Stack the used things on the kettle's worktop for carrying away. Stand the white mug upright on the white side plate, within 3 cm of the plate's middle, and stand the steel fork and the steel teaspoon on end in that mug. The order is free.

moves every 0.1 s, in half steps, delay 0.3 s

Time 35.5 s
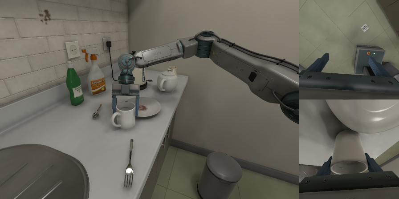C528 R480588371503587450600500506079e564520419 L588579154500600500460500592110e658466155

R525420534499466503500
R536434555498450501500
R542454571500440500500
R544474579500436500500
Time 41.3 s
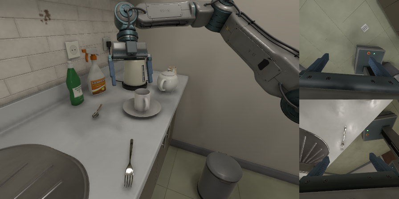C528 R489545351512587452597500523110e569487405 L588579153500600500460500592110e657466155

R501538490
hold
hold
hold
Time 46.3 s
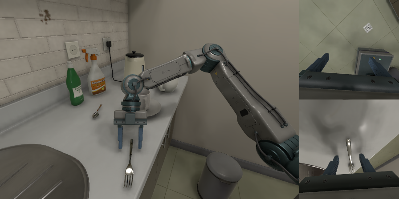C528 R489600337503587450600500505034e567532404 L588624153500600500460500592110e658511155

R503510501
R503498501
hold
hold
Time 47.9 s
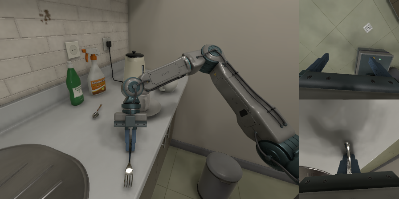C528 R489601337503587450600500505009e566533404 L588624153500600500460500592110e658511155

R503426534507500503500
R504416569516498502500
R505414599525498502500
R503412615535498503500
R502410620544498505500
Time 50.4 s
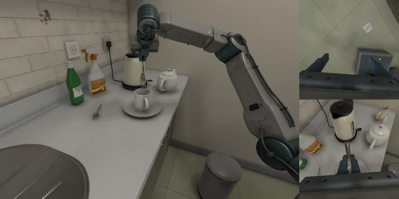C528 R494541419490575566599500514009e585520404 L588624153500600500460500592110e658511155

R501576497
R502580499
R503578498
R503570498
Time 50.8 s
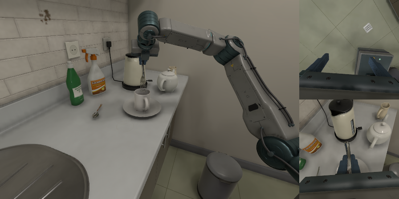C528 R494546419489574567599501514009e585524407 L588624153500600500460500592110e658511155

R502558496
R503544498
R503530498
R503516498
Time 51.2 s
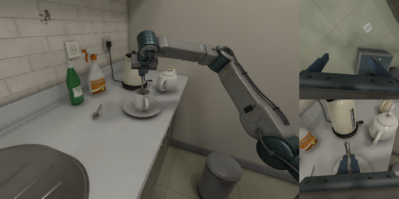C528 R494562419489574567599501514009e582538416 L588624153500600500460500592110e658511155

R503504498
hold
hold
hold
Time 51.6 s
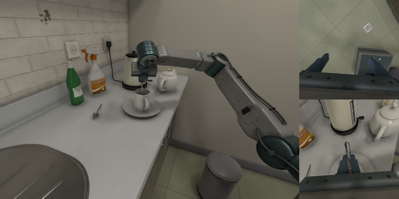C528 R494568419489574567599501514009e581542418 L588624154500600500460500592110e658511155

R503496501500500500540
R503496501500500500540
R503496501500500500540
R503496498501500502540
R503498498501500502540
R502498499500500500540
R503498501
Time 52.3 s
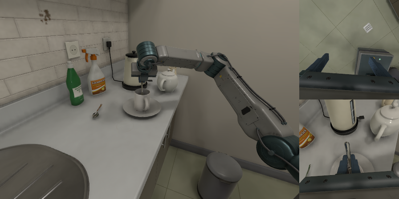C528 R494567419490574567599501514019e581542418 L588624153500600500460500592110e658511155

hold
hold
hold
hold
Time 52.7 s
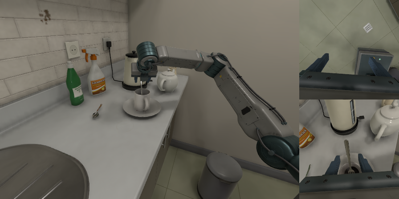C528 R494568419490574567599501514049e581542418 L588624153500600500460500592110e658511155

hold
R503492498
R506466491
R505442482497502499500
R494450473481510493500
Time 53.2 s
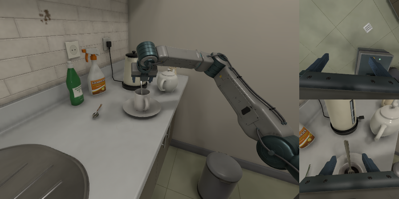C528 R494567419490574567599501514070e581542418 L588624153500600500460500592110e658511155

R477482465464520485500
R454524463449528483500
R438554464441532486500
R428568466437536491500
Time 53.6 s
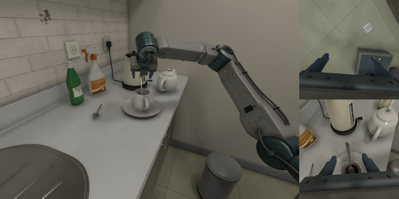C528 R493561415496580560600499509070e580529409 L588624153500600500460500592110e658511155

R420570466436538497500
R412566467437540503500
R403562468440542511500
R390556471443542518500
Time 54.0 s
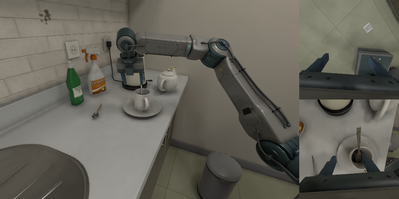C528 R482570410510594532599492492070e569525400 L588624153500600500461500592110e658511155

R381552475444542524500
R374550479449540531500
R378554484455538537500
R410564490469528530500
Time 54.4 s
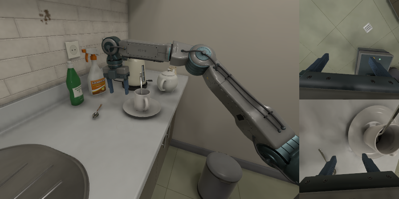C528 R462582404505599490594492468070e548535389 L588624153500600500460500592110e658511155

R451570494483516518500
R486552497
R501526497
hold
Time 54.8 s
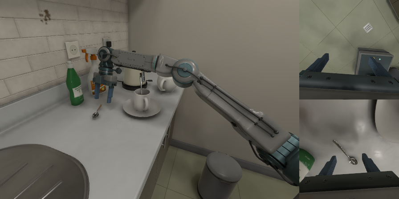C528 R445593402485594471588499452070e538546387 L588624154500600500460500592110e658511155

hold
hold
hold
hold
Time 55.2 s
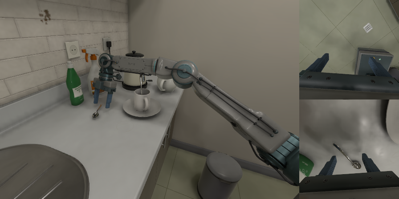C528 R444597402483594470588500452070e539547389 L588624153500600500460500592110e658511155

hold
R504496499
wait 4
R503500498
R502506499
R503510501
R503510501
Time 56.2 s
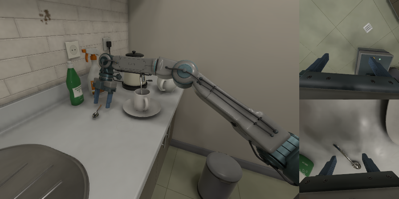C528 R444597402484594470588500452070e539546389 L588624153500600500460500592110e658511155

R503510498
R503510498
R502510499
R502510499
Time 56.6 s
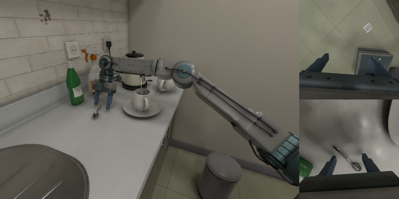C528 R444600402484594470588500452070e539547389 L588624154500600500460500592110e658511155

R502510499
R503508498
R502496499
hold
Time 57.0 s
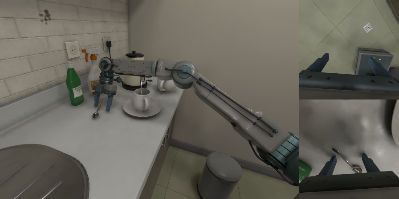C528 R444602402484594470588500452070e539548390 L588624153500600500460500592110e658511155

R502496499
hold
hold
hold
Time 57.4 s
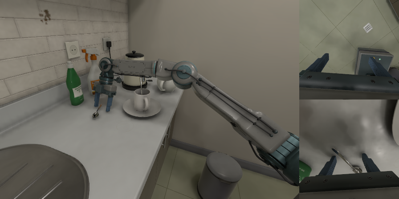C528 R444602402484594470588500452070e539548390 L588624153500600500460500592110e658511155

R520496506498500501460
R534496511498500501460
R545498514498500501460
R541498511
R529498505500500500460
R514498500502500499469
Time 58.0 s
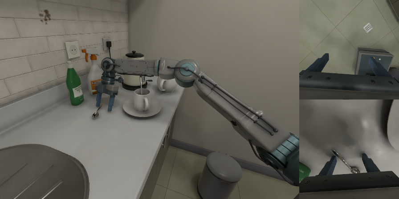C528 R448602404483594470588500452069e545546395 L588624153500600500460500592110e658511155

hold
hold
hold
hold
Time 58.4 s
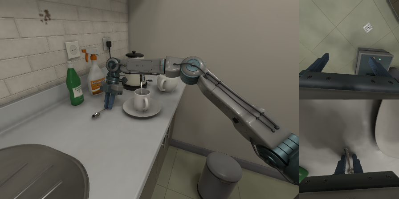C528 R452602404483594470588500452016e549545398 L588624153500600500460500592110e658511155

hold
R503498501500500500484
hold
hold
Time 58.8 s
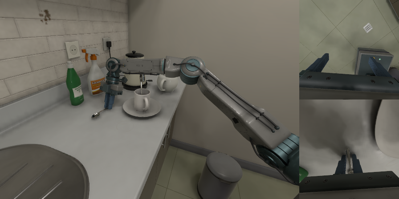C528 R452602404484594470588500452016e549545398 L588624153500600500461500592110e658511155

hold
R502498499
hold
R504480502
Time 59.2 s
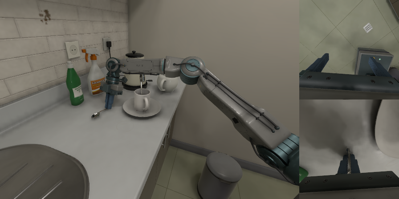C528 R452602404484594470588500452007e548545398 L588624153500600500460500592110e658511155

R508450505503498501500
R523414514513494498500
R545388525531484496500
R566376536548476493500
R578374542558470491500
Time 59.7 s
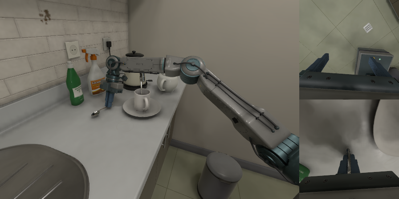C528 R453596405484595472588501453007e549543398 L588624154500600500460500592110e658511155

R582376542564468489500
R585380538567466490500
R586384530569466488500
R589392523569466488500
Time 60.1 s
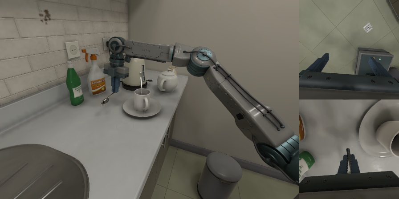C528 R464575412491600500595508469007e558532397 L588624153500600500460500592110e658511155

R592406516569466488500
R594424513568466487500
R588444507562468488500
R580466502556472490500
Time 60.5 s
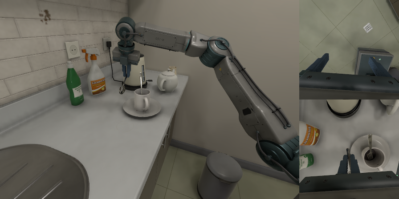C528 R479557416494592538599509493007e571523399 L588624153500600500460500592110e658511155

R559482499541480493500
R534492497524490496500
R513496498
hold
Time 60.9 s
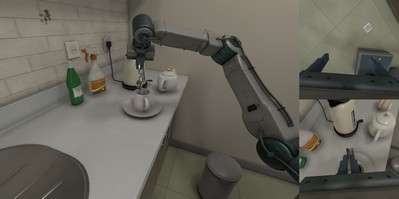C528 R493549417490575566599502512007e584524407 L588624153500600500460500592110e658511155

hold
hold
R504518499
R502538496
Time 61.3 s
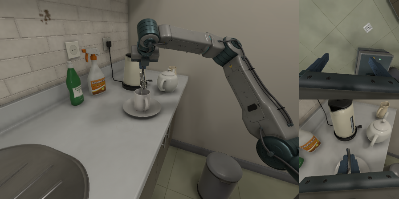C528 R494549416490572569599500514007e584525407 L588624153500600500460500592110e658511155

R503562493499500503500
R503572491
R504576488
R506574487
